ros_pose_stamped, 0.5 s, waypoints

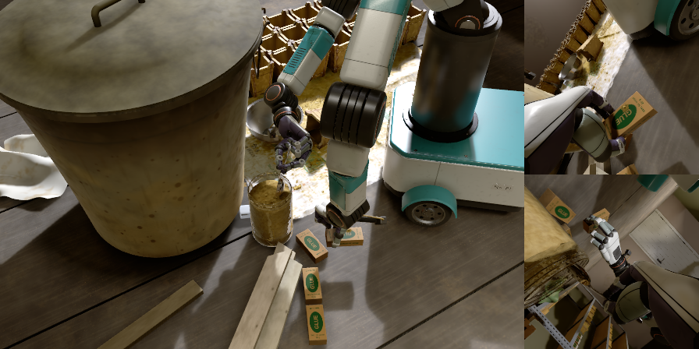R 373 295 262, 26 97 2, -95 26 -19, 0, tips 15 41 121, 24 53 121, 6 55 122, -8 29 64, -17 31 56. L 238 342 86, 10 15 -98, -26 96 12, 36, tips 15 -19 122, 24 -71 123, 6 -71 122, -8 -28 65, -16 -31 57. Camera 184 1193 1204, 18 -67 -72, -98 -22 -4
right_pose: {position: {x: 0.3730, y: 0.2947, z: 0.2625}, orientation: {x: -0.478, y: 0.512, z: 0.376, w: 0.607}}
right_gripper: {position: 0.0000}
right_thumb: {thumb_x: 0.0153, thumb_y: 0.0409, thumb_z: 0.1209}
right_index: {index_x: 0.0236, index_y: 0.0530, index_z: 0.1207}
right_middle: {middle_x: 0.0062, middle_y: 0.0549, middle_z: 0.1224}
right_ring: {ring_x: -0.0079, ring_y: 0.0290, ring_z: 0.0640}
right_little: {little_x: -0.0172, little_y: 0.0309, little_z: 0.0563}
left_pose: {position: {x: 0.2379, y: 0.3418, z: 0.0857}, orientation: {x: -0.126, y: 0.988, z: 0.067, w: 0.058}}
left_gripper: {position: 0.0365}
left_thumb: {thumb_x: 0.0151, thumb_y: -0.0194, thumb_z: 0.1215}
left_index: {index_x: 0.0237, index_y: -0.0707, index_z: 0.1231}
left_middle: {middle_x: 0.0065, middle_y: -0.0711, middle_z: 0.1225}
left_ring: {ring_x: -0.0077, ring_y: -0.0282, ring_z: 0.0649}
left_little: {little_x: -0.0163, little_y: -0.0309, little_z: 0.0567}

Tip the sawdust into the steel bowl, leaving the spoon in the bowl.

right_pose: {position: {x: 0.3598, y: 0.2906, z: 0.2752}, orientation: {x: -0.532, y: 0.445, z: 0.363, w: 0.623}}
right_thumb: {thumb_x: 0.0173, thumb_y: 0.0519, thumb_z: 0.1169}
right_index: {index_x: 0.0226, index_y: 0.0480, index_z: 0.1197}
right_middle: {middle_x: 0.0055, middle_y: 0.0510, middle_z: 0.1204}
right_ring: {ring_x: -0.0082, ring_y: 0.0292, ring_z: 0.0631}
right_little: {little_x: -0.0170, little_y: 0.0310, little_z: 0.0574}
left_pose: {position: {x: 0.2372, y: 0.3419, z: 0.0857}, orientation: {x: -0.126, y: 0.988, z: 0.067, w: 0.058}}
left_gripper: {position: 0.0220}
left_thumb: {thumb_x: 0.0164, thumb_y: -0.0299, thumb_z: 0.1195}
left_index: {index_x: 0.0228, index_y: -0.0627, index_z: 0.1219}
left_middle: {middle_x: 0.0063, middle_y: -0.0668, middle_z: 0.1214}
left_ring: {ring_x: -0.0079, ring_y: -0.0283, ring_z: 0.0632}
left_little: {little_x: -0.0157, little_y: -0.0310, little_z: 0.0575}
